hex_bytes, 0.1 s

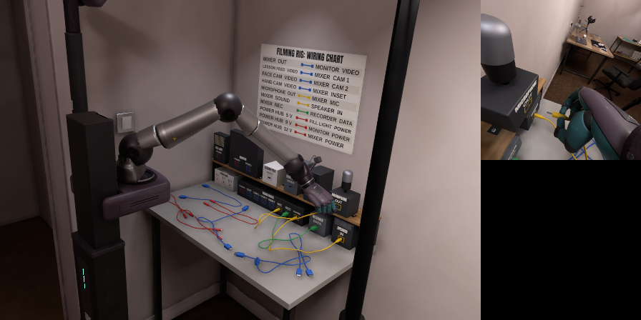R 364 699 1373, 28 93 22, 63 0 -78, 0, tips 17 37 106, 18 57 108, 7 45 63, -10 42 56, -20 38 54. Base. Camera 858, 2 34 94, 100 -5 0

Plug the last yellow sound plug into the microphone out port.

800800800800800800FFF800800800800800800800800800800800800800800800800800800
